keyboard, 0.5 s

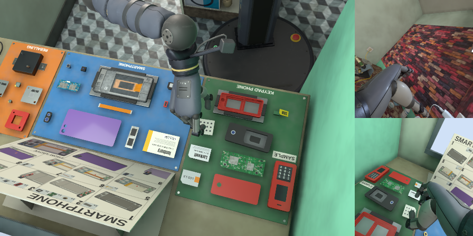R -23 733 276, 30 95 -11, -26 -3 -96, 23, tips 17 20 106, 17 74 108, 6 44 74, -10 41 66, -21 39 60. L 521 519 314, -40 -5 -91, -86 36 36, 96, tips 15 12 123, 21 -106 124, 4 -106 125, -13 -107 122, -28 -104 102. Camera 804, -12 93 36, 99 13 0

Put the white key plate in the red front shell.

R> f12 i2 q3 j3
